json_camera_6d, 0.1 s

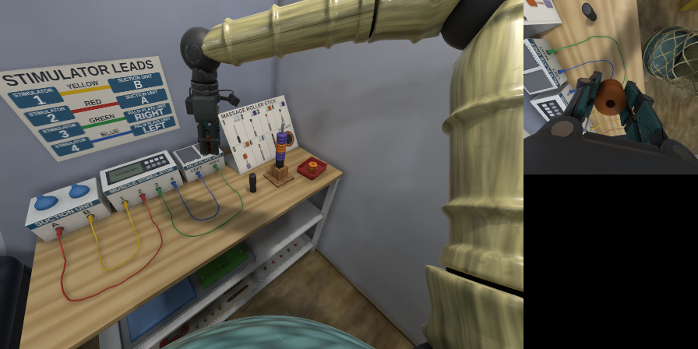R -151 -90 562, -9 77 63, 9 64 -76, 40. Head -9 40. Camera 616, 0 -76 -65
{"arm": {"position": [-0.151, -0.090, 0.562], "rotation": [0.991, 0.009, 0.130, 0.094, 0.641, -0.762], "gripper": 0.040}, "head": [-0.149, 0.701]}

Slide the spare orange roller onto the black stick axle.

{"arm": {"position": [-0.105, -0.124, 0.590], "rotation": [0.990, 0.010, 0.142, 0.103, 0.641, -0.760], "gripper": 0.032}, "head": [-0.150, 0.700]}
